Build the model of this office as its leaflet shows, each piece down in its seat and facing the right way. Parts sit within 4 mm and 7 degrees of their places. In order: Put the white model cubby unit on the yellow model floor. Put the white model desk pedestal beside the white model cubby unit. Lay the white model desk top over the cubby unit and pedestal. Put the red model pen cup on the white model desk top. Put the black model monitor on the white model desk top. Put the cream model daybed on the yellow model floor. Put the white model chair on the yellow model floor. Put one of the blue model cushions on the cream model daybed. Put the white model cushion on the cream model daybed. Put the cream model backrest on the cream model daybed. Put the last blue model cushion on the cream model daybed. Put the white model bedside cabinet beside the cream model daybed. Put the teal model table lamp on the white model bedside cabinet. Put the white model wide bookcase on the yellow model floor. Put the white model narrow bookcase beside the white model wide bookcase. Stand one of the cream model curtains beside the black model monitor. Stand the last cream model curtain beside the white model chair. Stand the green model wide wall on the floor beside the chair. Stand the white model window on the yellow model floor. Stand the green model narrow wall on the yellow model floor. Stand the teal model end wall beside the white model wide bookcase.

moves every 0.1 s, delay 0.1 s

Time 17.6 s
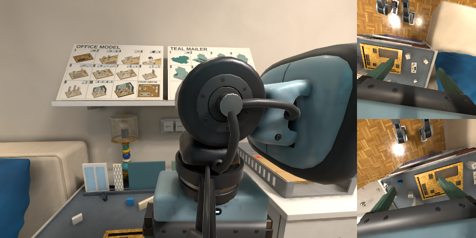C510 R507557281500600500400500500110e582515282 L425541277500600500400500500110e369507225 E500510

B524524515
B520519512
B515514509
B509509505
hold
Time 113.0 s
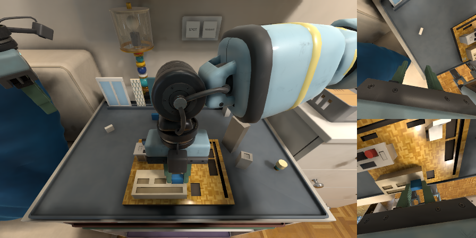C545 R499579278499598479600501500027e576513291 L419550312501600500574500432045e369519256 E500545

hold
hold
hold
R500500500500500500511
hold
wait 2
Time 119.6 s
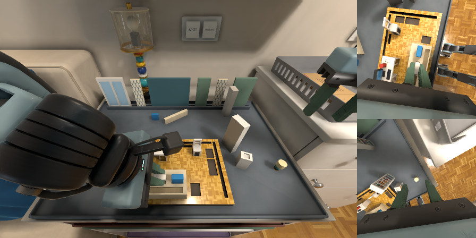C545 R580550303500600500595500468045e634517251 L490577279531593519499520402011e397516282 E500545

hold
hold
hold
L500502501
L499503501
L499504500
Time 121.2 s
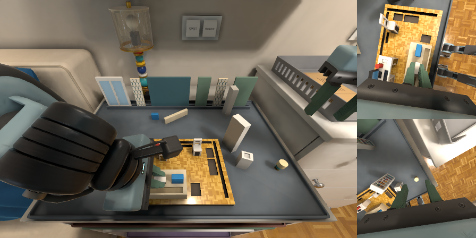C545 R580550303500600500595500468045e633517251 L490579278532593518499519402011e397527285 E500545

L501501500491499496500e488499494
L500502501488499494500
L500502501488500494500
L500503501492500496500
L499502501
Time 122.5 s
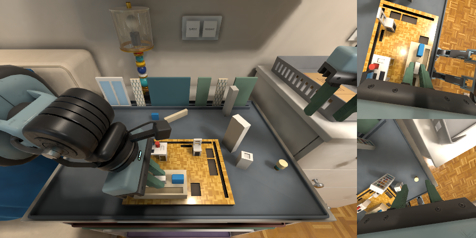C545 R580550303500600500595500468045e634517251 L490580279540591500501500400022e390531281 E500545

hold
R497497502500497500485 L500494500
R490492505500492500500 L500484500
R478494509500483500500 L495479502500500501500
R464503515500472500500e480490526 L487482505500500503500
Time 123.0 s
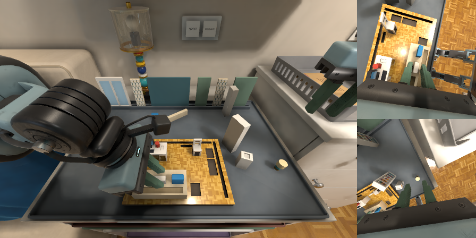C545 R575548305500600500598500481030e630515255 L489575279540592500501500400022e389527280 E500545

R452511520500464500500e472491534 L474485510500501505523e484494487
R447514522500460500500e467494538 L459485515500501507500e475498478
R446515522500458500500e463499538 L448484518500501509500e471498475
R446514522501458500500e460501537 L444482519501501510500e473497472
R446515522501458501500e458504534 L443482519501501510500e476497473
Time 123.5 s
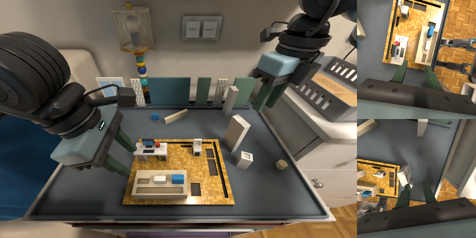C545 R547555316501600500585500553030e612513275 L467566287527596500499500400045e377525269 E500545

R446515522500458501500 L443482520500501510500e480497475
R447515522500458500500 L443482520500502510500e483499478
R446515522501458500500 L442482520501502511500e486498480
R445514523501458501500 L443482520501501511500e489497483
R446514522500458501500 L445482519500501510500e492494485
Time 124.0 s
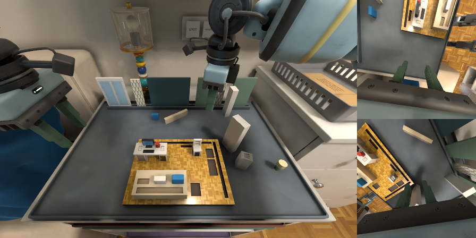C545 R520563327500600500529500596030e590516288 L439557296512599500496500400045e369525258 E500545

R447515523500458500500 L454485517500501509500e494490486
R447516523501458500500 L466490512501501507500e497489489
R452522520501463501500 L480494507e498492492
R462531516501471501500 L492497503
R477534511501481500500 L499499501500500501500
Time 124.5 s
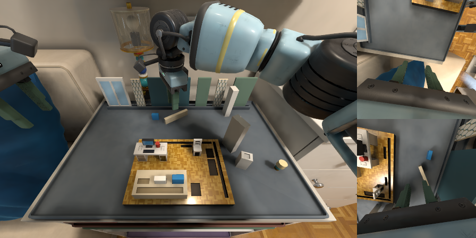C545 R491575338500600500453500588030e555526295 L420550302501600500495500400045e366520251 E500545

R490529506501491500500
R498519503501497500500
R500508501
hold
hold
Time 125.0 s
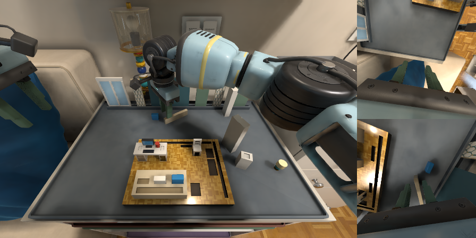C545 R488584340500600500446500584030e551531295 L420550302500600500494500400045e366520251 E500545

R501500500
hold
hold
hold
R500510500500501500500
R500520501
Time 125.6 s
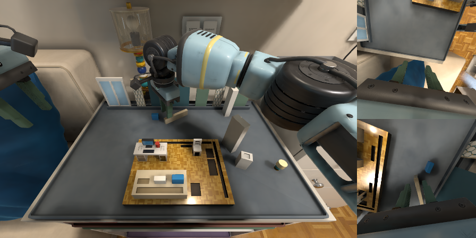C545 R488584340500600501446500584030e552531295 L420550302500600500494500400045e366520251 E500545

R500523501500502500500
R500520500
R500511500
R500504500
hold
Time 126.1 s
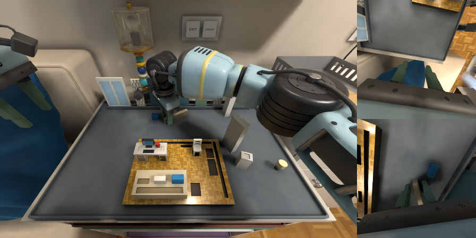C545 R488594340500600501448500585030e552536296 L420550302500600500494500400045e366520251 E500545

R500500500500500500479
hold
hold
hold
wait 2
R500487500
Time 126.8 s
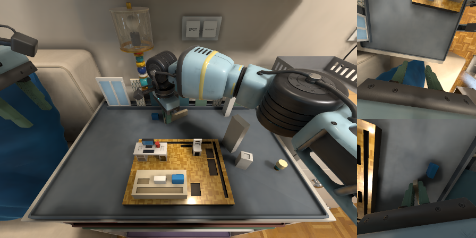C545 R488594340500600501448500585011e552536296 L420550302500600500494500400045e366520251 E500545

R500472500
R500456499 L500500500
R499449495500501500500
R497450481501504501500
R495460465502508501500
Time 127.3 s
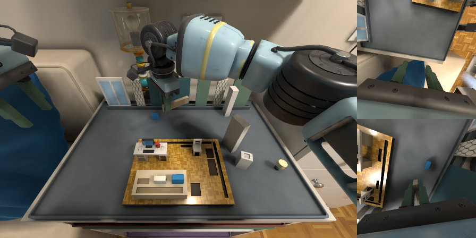C545 R488574338500600501449499586011e552527295 L420550303500600500494500400045e366520251 E500545

R493476453504511501500
R491490444505513501500e520482496
R491498441505514501500e513484496
R491500441504514501500e505484495
R491500440504514501500e498483494
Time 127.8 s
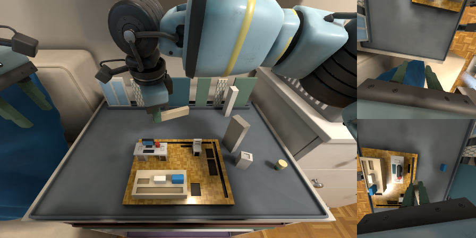C545 R483565311498599510469490595011e561516293 L420550303500600500494500400045e366520252 E500545

R491499440505514501500e493482493
R491501441505514501500
R492505444504513500500
R493518455503511500500
R495530468502508500500
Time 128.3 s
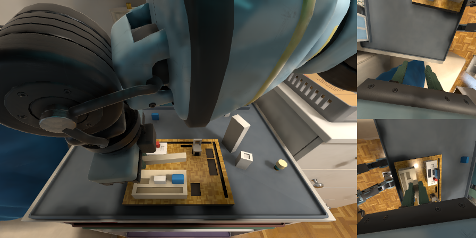C545 R479566279500598519494481598011e555507289 L420550303500600500494500400045e366520252 E500545

R498532484501504500500
R499525494
R500513499
R500504500500500500500
hold
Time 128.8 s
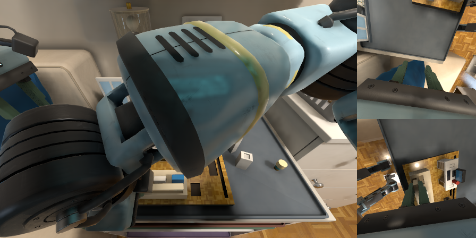C545 R478578273501598521499479598011e548510289 L420550303500600500494500400045e366520251 E500545

hold
R500500500
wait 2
R500502500
R501504500
R501504500
R500504500
R498502498
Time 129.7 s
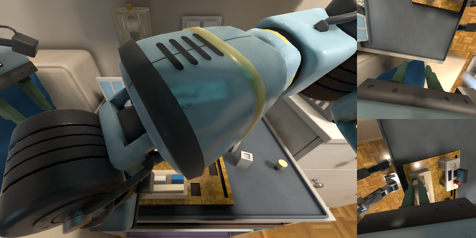C545 R478579273502598521499479598011e548511289 L420550303500600500494500400045e366520251 E500545

R497501497499500499500
R498501499494501500500
R499502500489501500500
R500503501486500502500
R500503501487499503500
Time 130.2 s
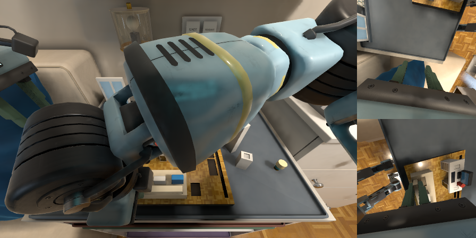C545 R477581272502599510500490600011e550516292 L420550303500600500494500400045e366520251 E500545

R500502501492500502500
hold
R500500500
hold
hold
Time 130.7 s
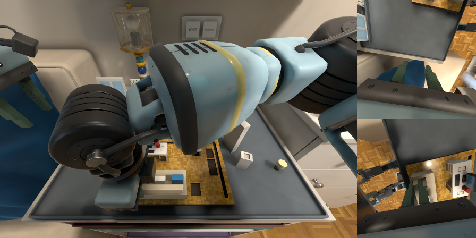C545 R478581273500600500500500600011e553519293 L420550303500600500494500400045e366520251 E500545

hold
hold
R500500500500500500511
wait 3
R500494500
R500483500
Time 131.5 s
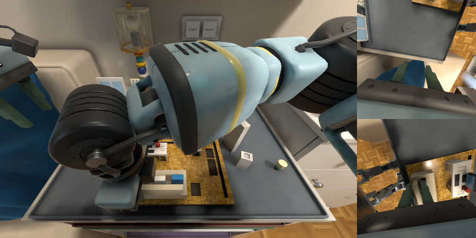C545 R478581273500600500500500600022e553518293 L420550303500600500494500400045e366520251 E500545

R500472503500498500500e502484495
R501465506500495499500
R500471518500489498524
R500487534500479497500
R499499548500471496500
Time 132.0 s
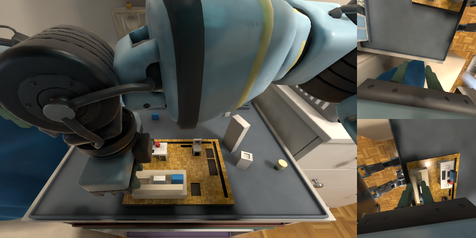C545 R478567277501600500491500600031e554512291 L420550303500600500494500400045e366520252 E500545

R499503556501466496500
R499503559503464496500
R499503560504463496500
R499503560504463496500e488506500
R498504560505464497500e487503499
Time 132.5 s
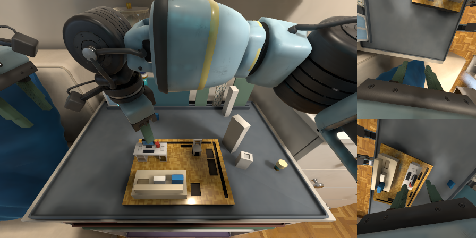C545 R477568306507600506435500576046e550519293 L420550303500600500494500400045e366520252 E500545

R497504561505464498500
R497505560506464498500
R497512553506468499500
R497525542505474499500
R498530528503483500500
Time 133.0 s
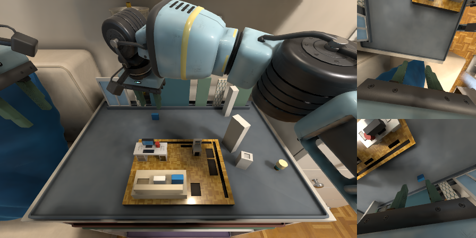C545 R476572339503598519401500517046e542525292 L420550303500600500494500400045e366520252 E500545

R498527514502492500500
R499518505
R499507501501499500500
R500502500
hold
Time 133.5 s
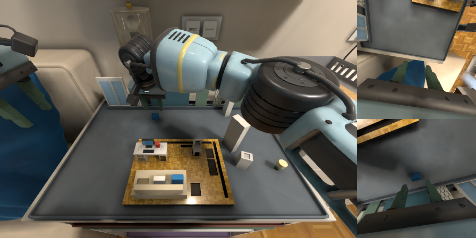C545 R475582345501598521400500505046e541530293 L420550303500600500494500400045e366520251 E500545

hold
hold
R499509500500499500500
R499519500500497500500
R500522500500497500500
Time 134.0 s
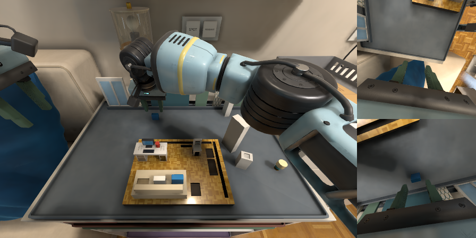C545 R475586345501598521400500503046e541532293 L420550303500600500494500400045e366520252 E500545

R500518500500498501500
R500510500
R500503500500499500500
hold
hold
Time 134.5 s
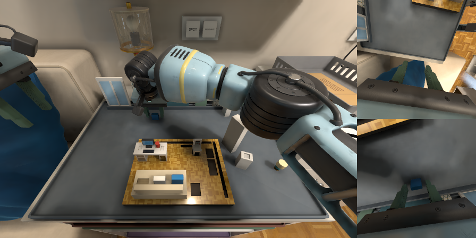C545 R475591345500598521400500500046e542535294 L420550303500600500494500400045e366520251 E500545

R499500500500500500479
hold
hold
hold
R501500500500500500497
hold
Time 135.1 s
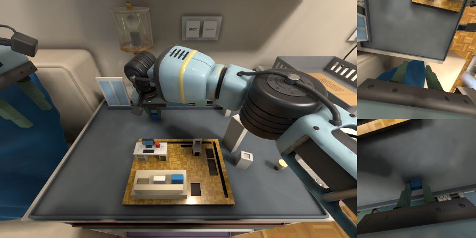C545 R475591345500598521400500500027e542535294 L420550303500600500494500400045e366520251 E500545

hold
hold
R500488500
R500475498
R500463492499500500500
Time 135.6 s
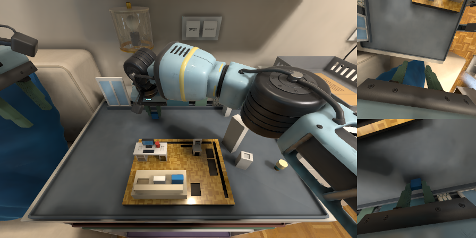C545 R475588345500598521400500500027e542534294 L420550302500600500494500400045e366520251 E500545

R500459482498500499500
R501465466497500499500
R502475451496500498500
R503481444495500497500
R502483442494501497500
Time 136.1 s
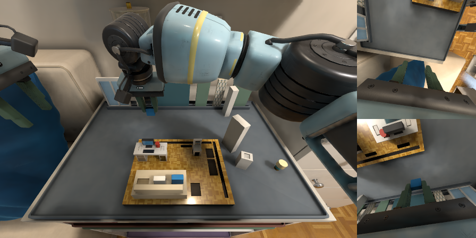C545 R476570327502599516400502500027e547523293 L420550303500600500494500400045e366520251 E500545

R502482442494501498500
R503482442494500498500e505486497
R503482441494500497500e502486496
R502485442494500497500e498486495
R501496446494500498500
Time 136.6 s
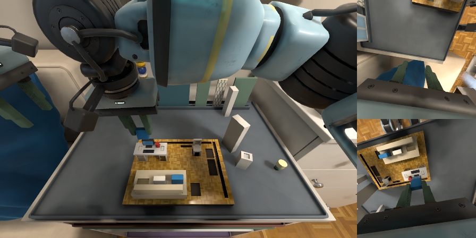C545 R477560293507600506400507500027e551514291 L420550303500600500494500400045e366520252 E500545

R501510453494500498500
R501526469
R500536487
R500534497
R500525499499500500500
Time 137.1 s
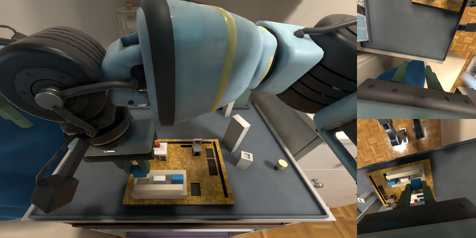C545 R478571279509600501400509500027e550518292 L420550303500600500494500400045e366520251 E500545

R500513500
R500504500
hold
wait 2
R499502500
R499504500
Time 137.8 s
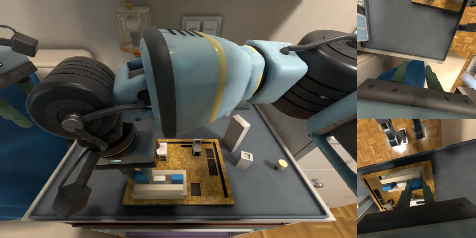C545 R478576279508600500400508500027e549522293 L420550303500600500494500400045e366520251 E500545

R499504500
R499503500
R498502501
R497501502
R499501501505500502500
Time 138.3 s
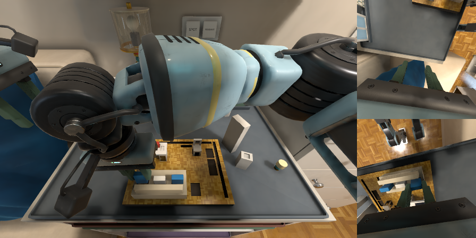C545 R477578279509600500400509500027e549523293 L420550303500600500494500400045e366520252 E500545

R500502499511499505500
R500502498514499507500
R500502498513500506500
R500502498508500504500
R500502499
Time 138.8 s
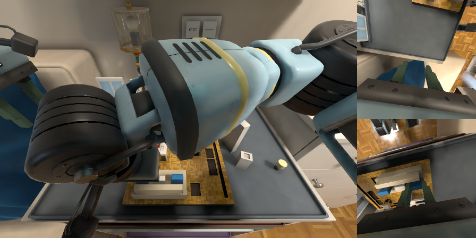C545 R477579278500598520400500500027e551519293 L420550303500600500494500400045e366520252 E500545

hold
R500501500
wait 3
R500500500500500500505
hold
hold
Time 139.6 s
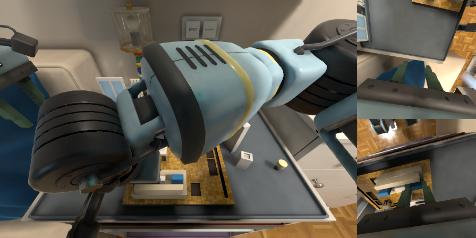C545 R477579278499598520400499500032e551519293 L420550303500600500494500400045e366520251 E500545

hold
R500493500
R500481500e502486496
R503475500500505500500e504482495
R509479501499513500500e508487497
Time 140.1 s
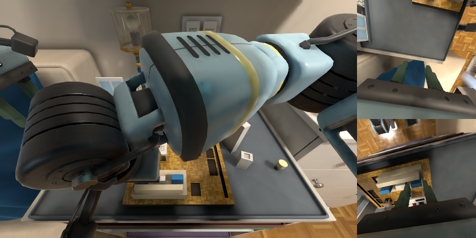C545 R478574278499598520400499501032e552515291 L420550302500600500494500400045e366520251 E500545

R517488503497523500516
R525497505496533501500
R529502505496540502500
R531503505496542502500
R530503505496542503500
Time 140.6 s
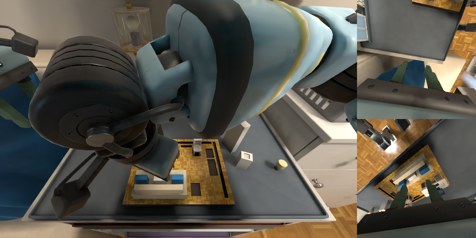C545 R489570280507599512416499554048e563513292 L420550303500600500494500400045e366520251 E500545

R529504506496543504500e533500498
R529504505497543504500e536499496
R528503506498542504500e537498494
R528503506499542505500e538497491
R528503507500543505500
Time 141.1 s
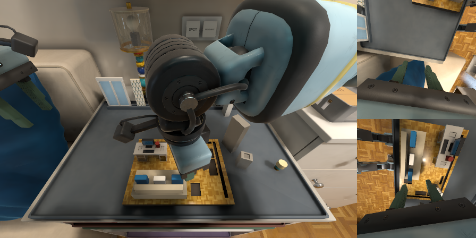C545 R504572283505600502473500596048e578513290 L420550303500600500494500400045e366520251 E500545

R528503507500543505500
R528503507501542505500
R528503508502542505500
R528503509503543504500e533497482
R529503509503542503500e530496481
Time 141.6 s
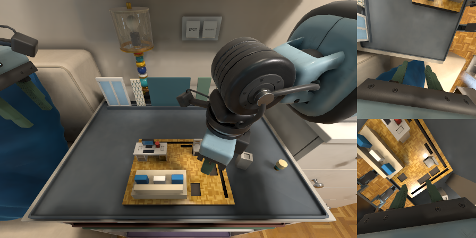C545 R519573287496600502550500586048e599513283 L420550303500600500494500400045e366520251 E500545

R529503508504542503500e528498481
R530503508505543503500e525499481
R530503509505543502500e521498482
R530503509505542501500e517498484
R529503508505541500500e515503488
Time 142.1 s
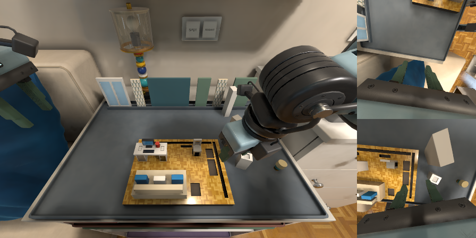C545 R535575292496599514597500524048e614512273 L420550303500600500494500400045e366520251 E500545

R525502507504534499500e512510494
R519502505502525499500
R511501503501515500500
R504500501501506500500
hold
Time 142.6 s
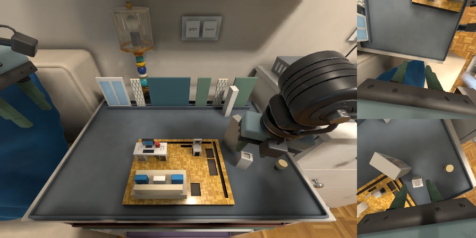C545 R547576295506598519595501468048e620515268 L420550303500600500494500400045e366520251 E500545

hold
hold
hold
R500511500
R500522500
R500525500
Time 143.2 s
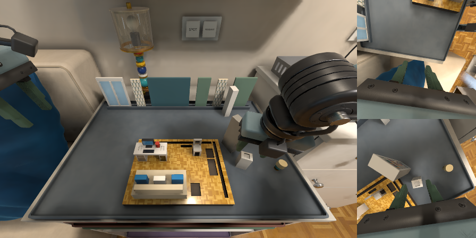C545 R547579295506598520595501468048e620517270 L420550303500600500494500400045e366520252 E500545

R500521500
R500512500
R500504500
hold
R500500500500500499479
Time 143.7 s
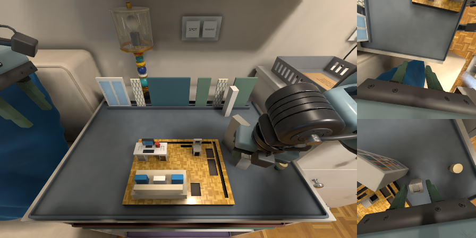C545 R547587295506598520595501468048e620520271 L420550303500600500494500400045e366520251 E500545

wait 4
R500500500500500500496
hold
hold
R500487500
R499475500500498501500e501487493
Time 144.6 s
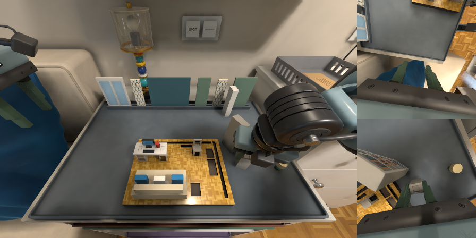C545 R547587295507598520595500468030e619520271 L420550303500600500494500400045e366520251 E500545

R496475498500488501500e503488492
R493481497500477500500e504494494
R490490496499467500500e505500496
R488498494499461500500e504505498
R487501494499458501500e504509499
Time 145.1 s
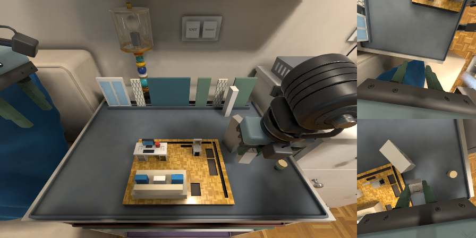C545 R544576294498598520600500507030e621517268 L420550303500600500494500400045e366520252 E500545

R487500494499457501500e504508499
R488500494499458500500e501508502
R488500493499458500500e498507504
R488501492499458500500e497506505
R488501493499458500500e495505507
